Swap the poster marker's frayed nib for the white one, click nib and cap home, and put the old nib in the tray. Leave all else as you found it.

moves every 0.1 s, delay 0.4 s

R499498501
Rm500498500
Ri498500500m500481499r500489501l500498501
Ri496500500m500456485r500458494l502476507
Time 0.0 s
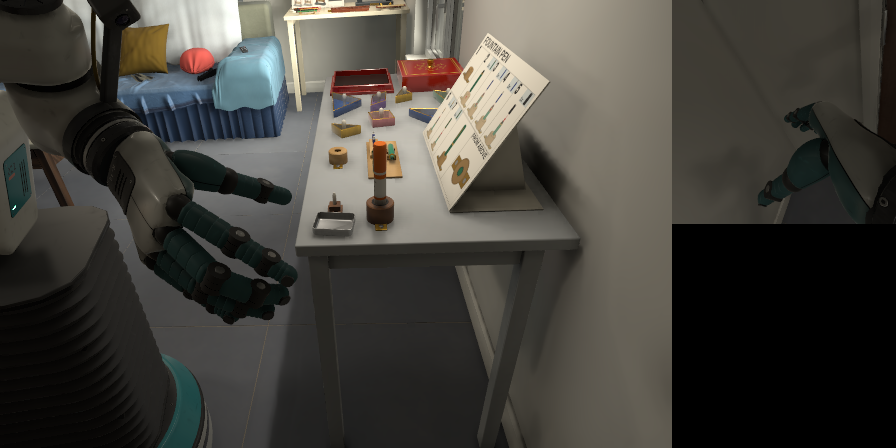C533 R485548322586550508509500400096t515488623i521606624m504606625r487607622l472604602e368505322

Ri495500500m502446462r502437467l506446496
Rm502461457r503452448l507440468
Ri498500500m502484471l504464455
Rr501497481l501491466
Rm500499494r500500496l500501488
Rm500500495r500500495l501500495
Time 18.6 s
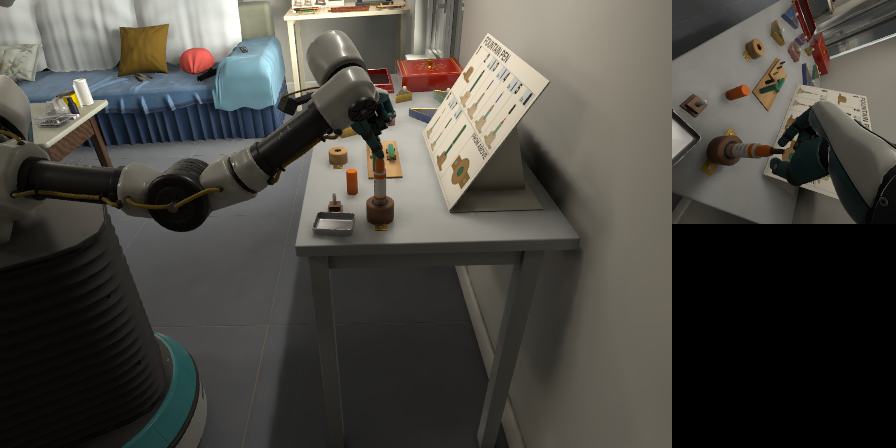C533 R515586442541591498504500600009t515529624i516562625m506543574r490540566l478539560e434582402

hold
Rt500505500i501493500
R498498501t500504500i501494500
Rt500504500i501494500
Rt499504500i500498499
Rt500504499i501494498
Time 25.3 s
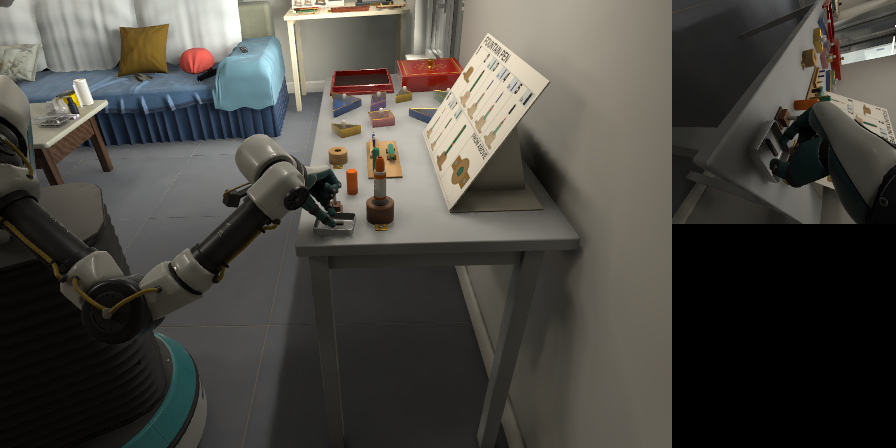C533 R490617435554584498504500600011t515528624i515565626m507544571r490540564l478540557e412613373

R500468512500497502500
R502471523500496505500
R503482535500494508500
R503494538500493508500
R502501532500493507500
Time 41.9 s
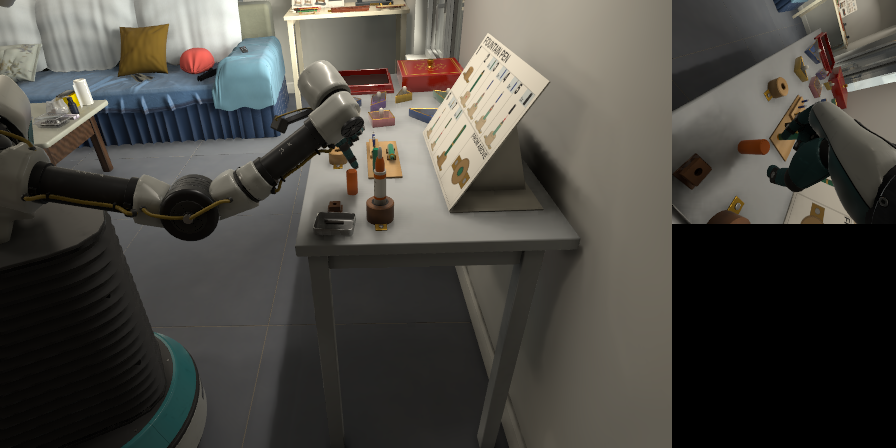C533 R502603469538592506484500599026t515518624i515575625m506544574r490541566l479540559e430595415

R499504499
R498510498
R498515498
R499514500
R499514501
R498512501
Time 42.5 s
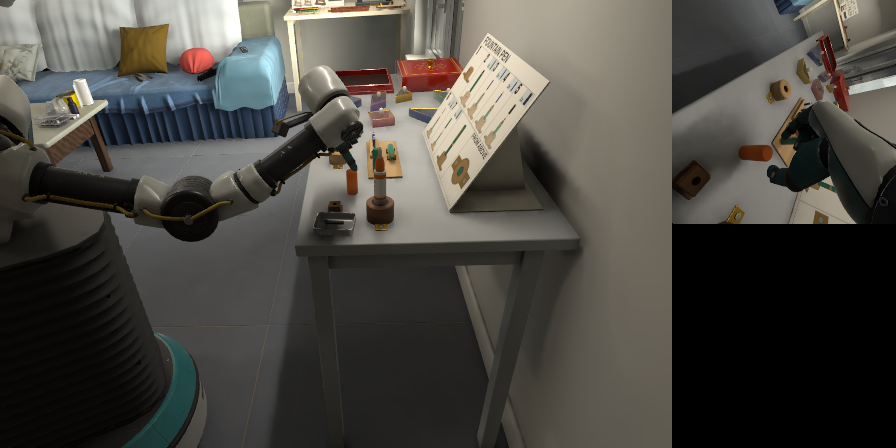C533 R501605471538592506483500599026t515518624i515575625m506544574r490541566l479540559e429596415

R498507500
hold
R499498500
hold
hold
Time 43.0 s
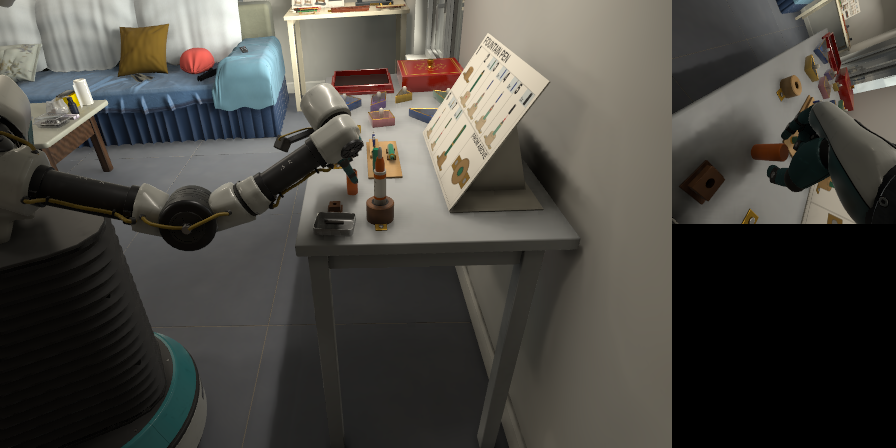C533 R501613470538592506483500599026t515518624i515575625m506544574r490541566l479540559e428601414

Rt500505500i500495500
hold
Rt500505500i500495500
Rt500504500i500495500
Rt500504500i500495500
Rt500504500i500495500
Rt500504500i500495500
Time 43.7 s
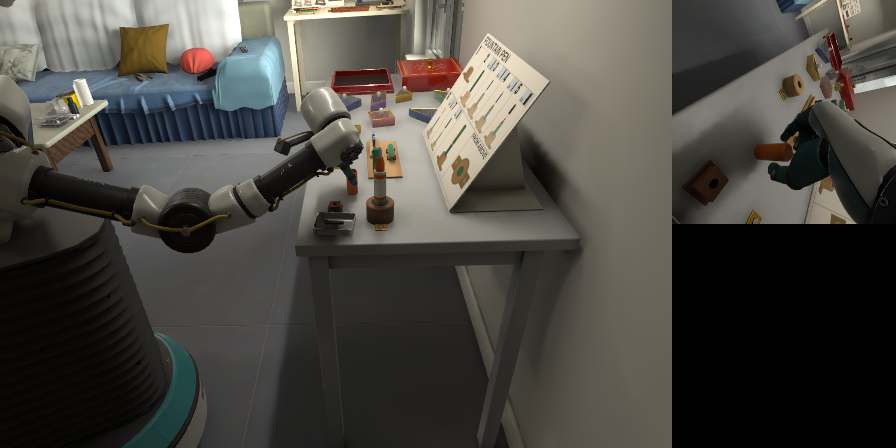C533 R501614470538592506483500599021t515522624i515572625m506544574r490541566l479540559e428601414

Rt499505500i500495500
Rt500501500i500498500
Rt501507498i501493498m500500499r500500499l500500499
Rt501513496i502487496m500500497r500500497l500500497
Rt501516495i502485495
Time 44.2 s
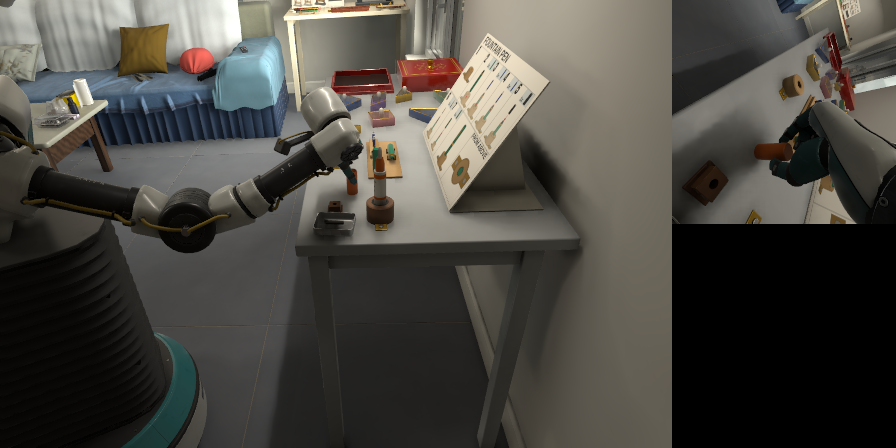C533 R501614470538592506483500599012t515527625i515565626m506544574r490541566l479540559e428601414

R499497500m500500497r500500497l501500498
R499495500t501516496i503483495m500500497r500500497l501501498
R498490500m500500497l501501498
R498483500m500500497r500500497l500500498
R500475498500501500500t501516495m500500497l500500498
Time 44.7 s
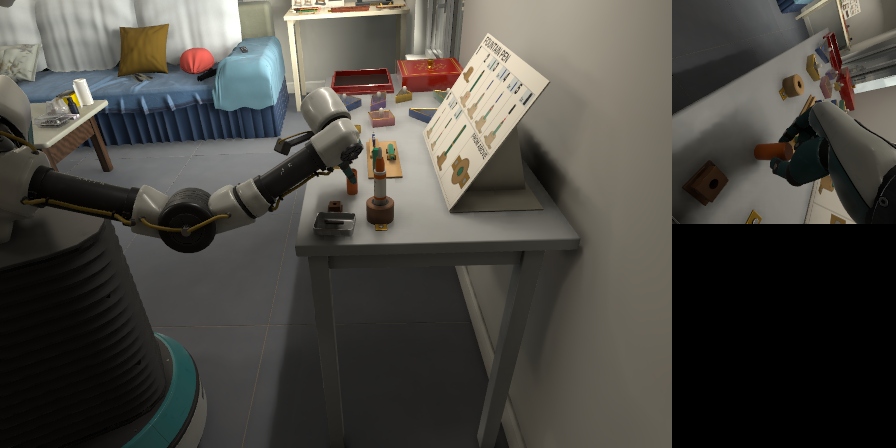C533 R501614470538592506483500599009t515529624i515563626m507544571r490540563l479540557e428601414

R502469494500502500500i502484494m500500497r500501497l500500498
R504463488500503500500
R507458482500505500500m500500497r500501498l500501498
R509453477500506500500
R510451475500507500500
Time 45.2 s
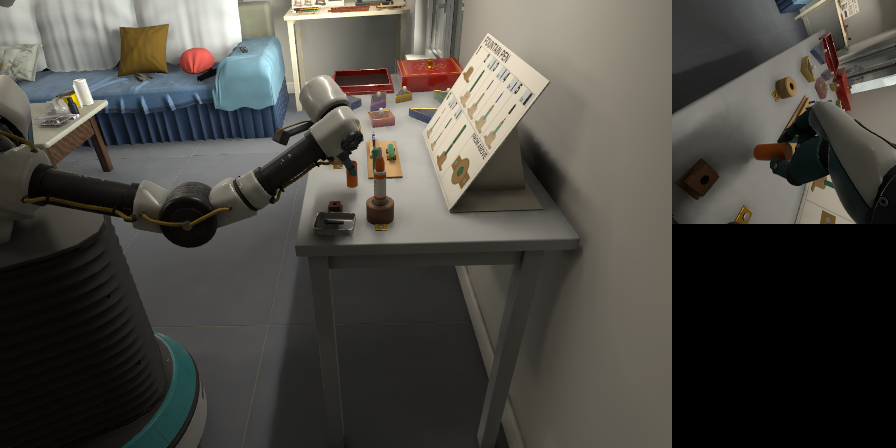C533 R501608470538592506483500599009t515529625i516563626m507544567r490540560l479540554e429598414

R511449474500507500500t502516495m500501499r499501499
R512451472500507500500
R513457470500507500500
R513467467500506500500
R512479470500505500500
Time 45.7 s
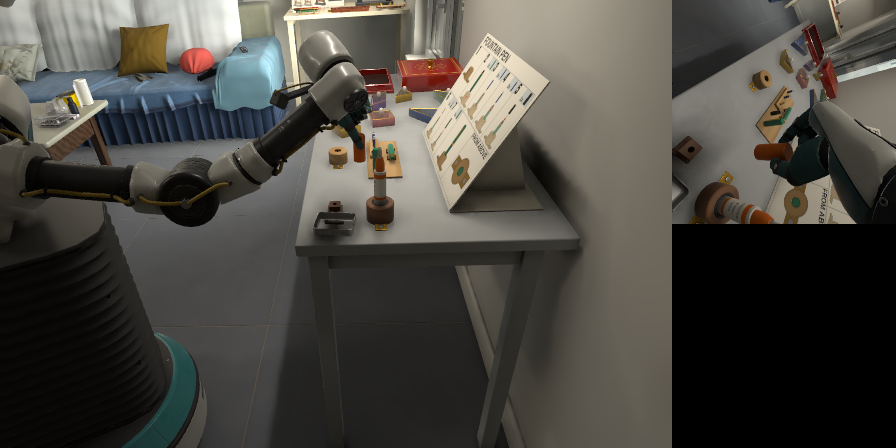C533 R506587460538592503493500600009t515529624i515563625m507544563r490541557l478541551e433586412

R510489475500504499500
R506496485
hold
hold
hold
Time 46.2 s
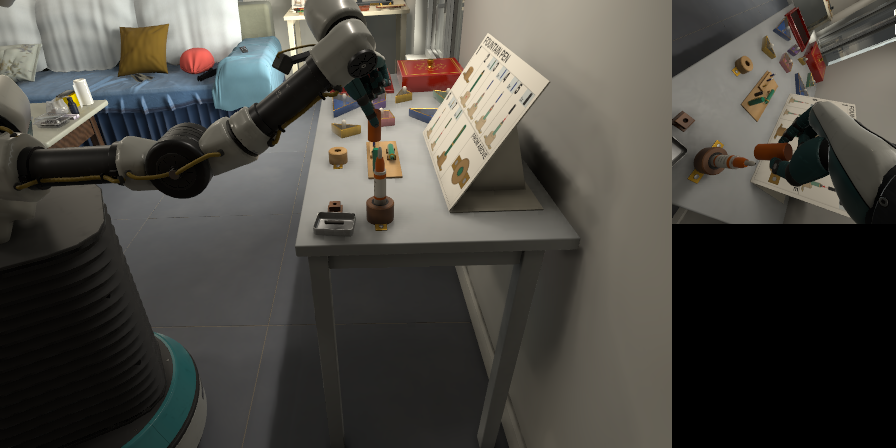C533 R513571446538593500502500600010t516529624i515563625m507545562r490542556l478542551e435569407

hold
R498504500t501520494i503481494r500501500
R498510499501500499500t502527490i505474489m500500501
R498516499t502528489i505473488
R498518500501500499500t503529489i506472488
R498517501i505472488r500500499
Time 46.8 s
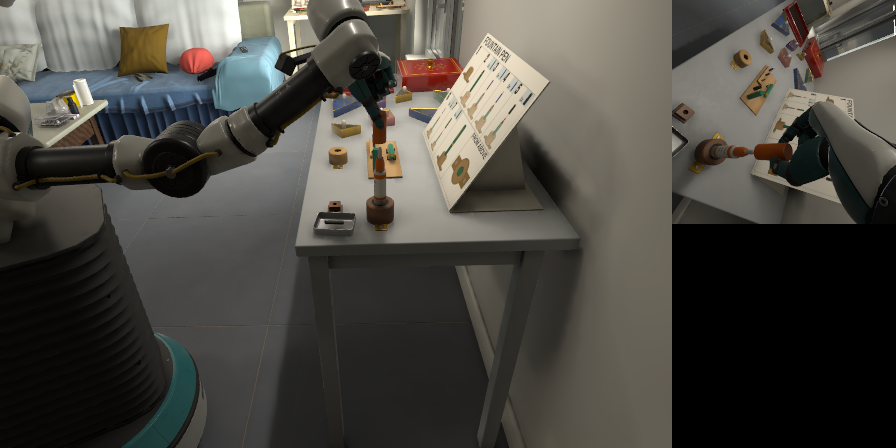C533 R515571442539592499504500600010t516529624i515563625m507545562r490542556l478542551e435567405

R498515500
R498513500
R498513500
R498511500
R498509500
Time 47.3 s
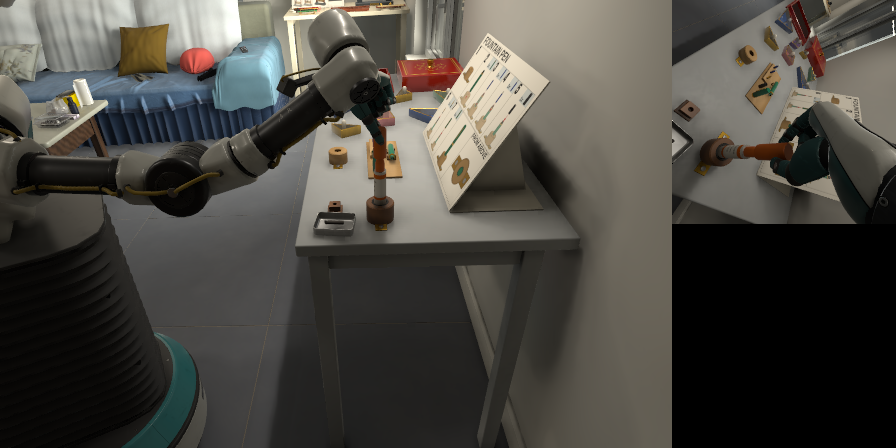C533 R515579442539592500504499600009t515530624i515562625m507545563r490543556l478542551e435575403

R498506500
R499505500
R499505500
R499507500
R499508500
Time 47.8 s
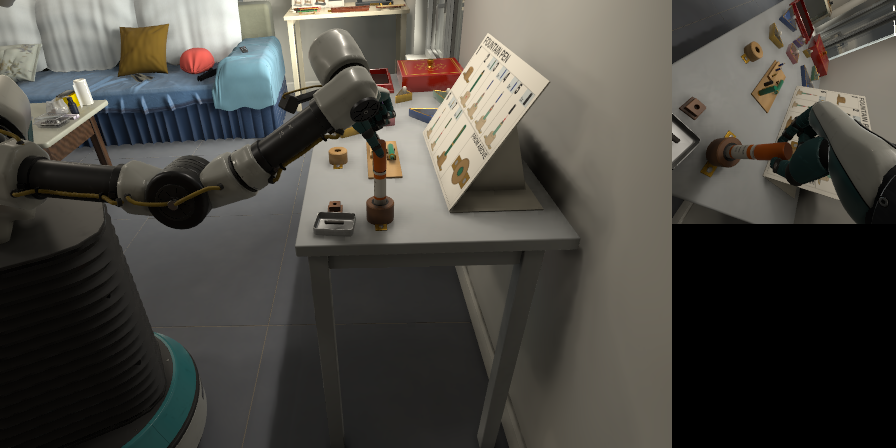C533 R515585442540592500504498600009t515530624i517563626m507545563r490543556l478541551e434580402

R499509500
Rt506528489m500500499
hold
hold
R499503500t507525491i503475490
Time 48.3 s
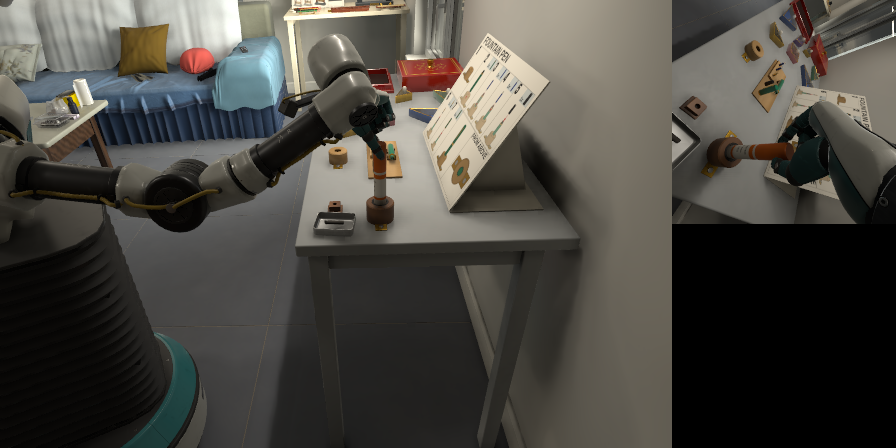C533 R515586442541591500504498600009t514530624i517563626m507545563r490543556l478541551e434581401

R499499500t507523492i503477491
R499495501t507521493i503478492
R499493501t506520493i503479492
R498493500t505520494i502480493
R498493500i503481493
Rt504519494
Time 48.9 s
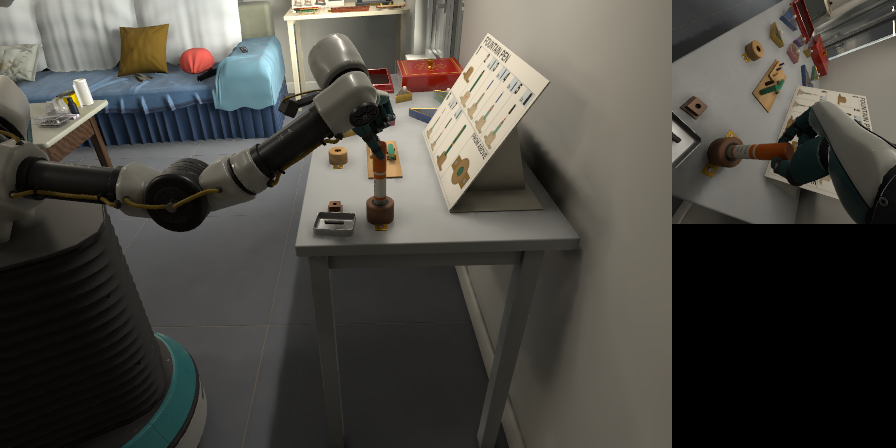C533 R515586442540592500504498600009t515530624i516563626m507545562r490543556l478541551e434581401

Ri503482494
hold
R497495500t501510498i501491498
R497497501t499500500i500499500
R498498501t500498500i500502500
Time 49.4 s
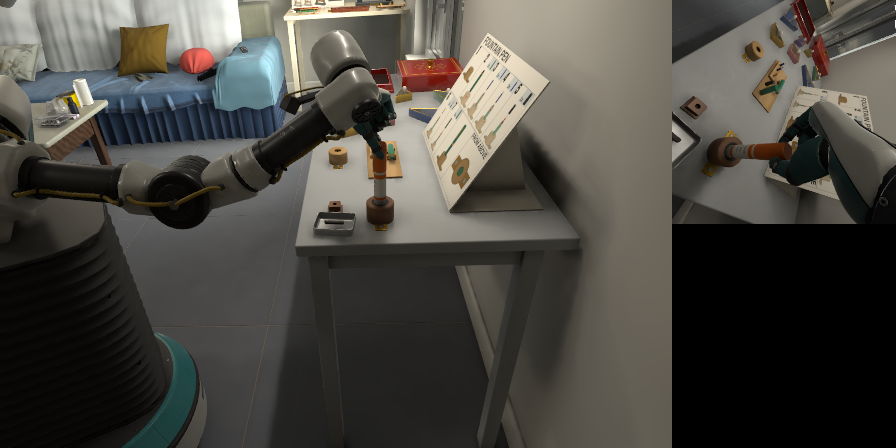C533 R515586442539592500504499600010t517529624i515563626m507545562r490543556l478541551e434580402

Rt500496499i500503499
R497495500t500491499i500510499m500500502r500499502l500499501
R496488500t499480499i500521499m500498507r500497503l501497503
R492478500t499480500i500521500m499499508r500498506l500498505
R488469501m499499507r500499504
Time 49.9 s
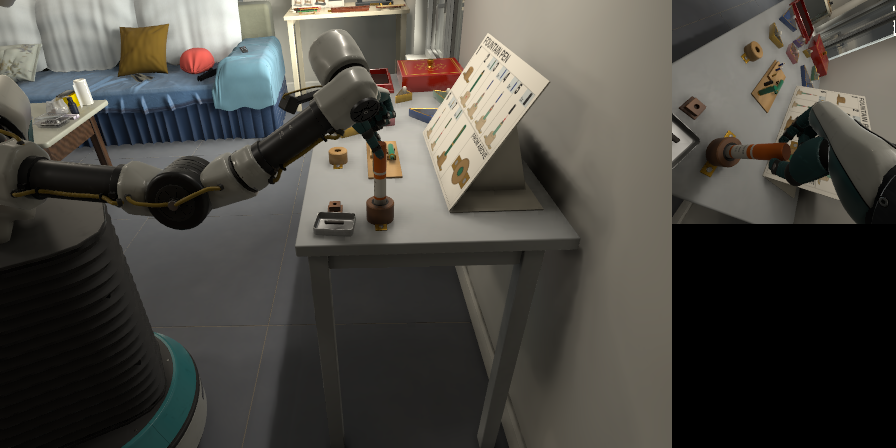C533 R515585442540592500504498600012t516528625i515565626m507545562r490543556l478541551e434580402

R483464501m500500505l500500502
R477464501r500500502l501500502
R476468501m500500502r500500502
R479475501r500500502l501500502
R486483501r500500502l500500502
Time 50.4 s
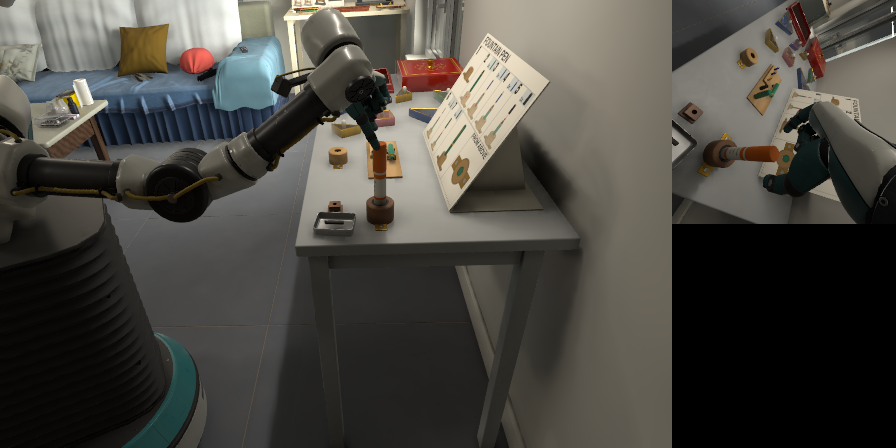C533 R512576442540592500504498600046t516505624i515589625m506543571r490540562l478539556e435577402

Rr500500502
R497496500l500500501
Rr500500501
R498498500
hold
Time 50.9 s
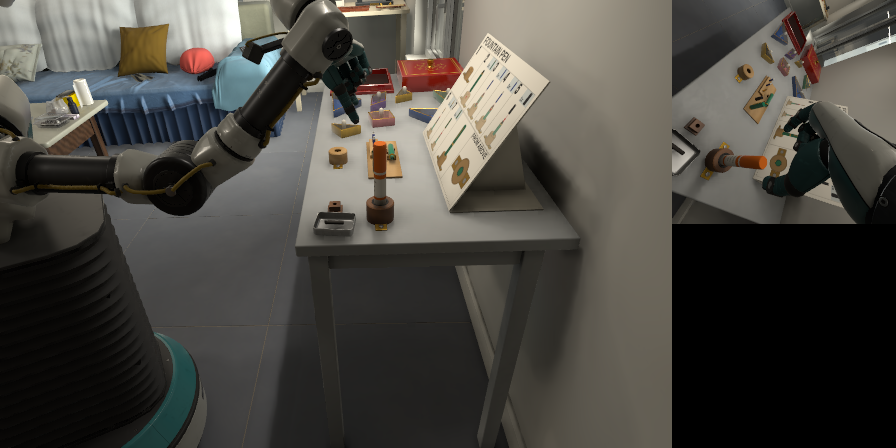C533 R504565442540592500504498600047t516504624i515589625m506543574r490540565l479539559e435574402

hold
hold
hold
hold
hold
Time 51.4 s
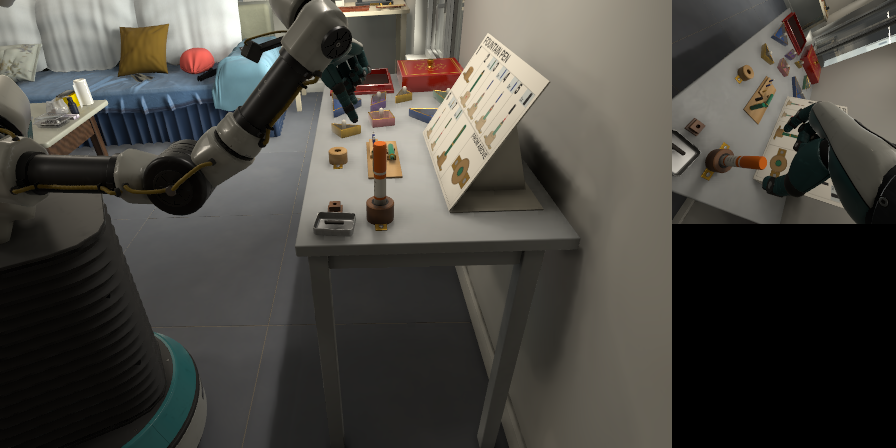C533 R503565442540592500504498600047t516504624i515589625m506543574r490540566l479539559e435574402

hold
hold
hold
hold
hold
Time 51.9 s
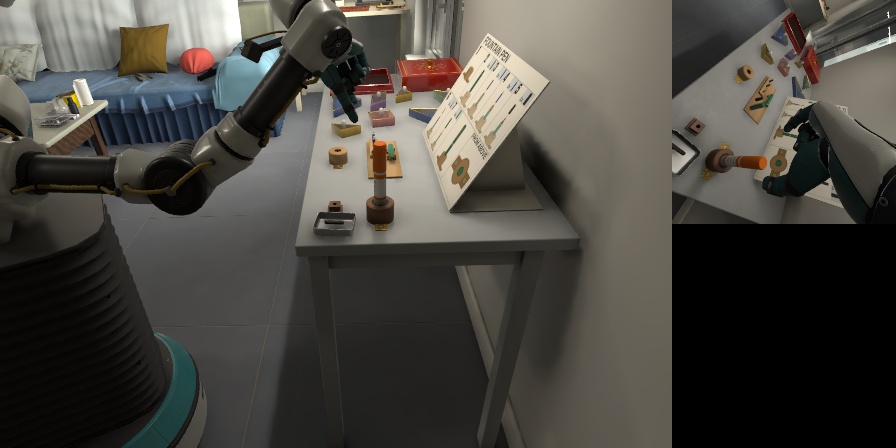C533 R503565442540592500504498600047t516504624i515589625m506543574r490540566l479539559e435574402

done
